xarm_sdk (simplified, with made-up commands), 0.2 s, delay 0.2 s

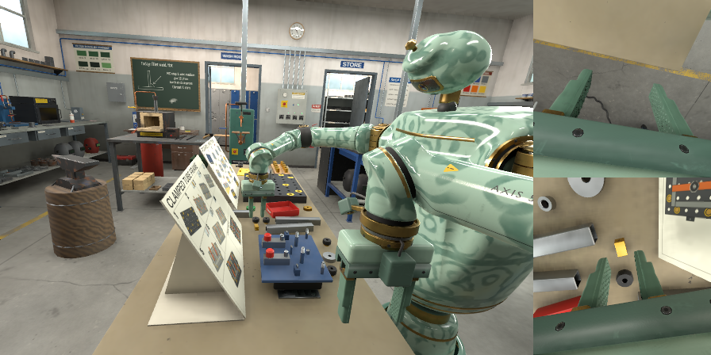R 504 -241 901, 0 0 -100, 99 14 0, 30. L 359 285 987, 0 1 -100, -100 1 0, 69. Base. Camera 547 562 1264, -9 -96 -27, -100 8 5
right.set_servo_cartesian([503.7, -241.4, 901.5, 180.0, -0.2, 98.0])
right.set_gripper_position(231)
left.set_servo_cartesian([359.0, 285.1, 986.8, 180.0, 0.8, -90.4])
left.set_gripper_position(537)
base.move(0.0, 0.0, 0.0)

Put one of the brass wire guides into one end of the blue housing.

right.set_servo_cartesian([502.0, -241.1, 859.4, 180.0, -0.2, 97.5])
left.set_servo_cartesian([359.2, 285.2, 986.6, 180.0, 0.8, -90.4])
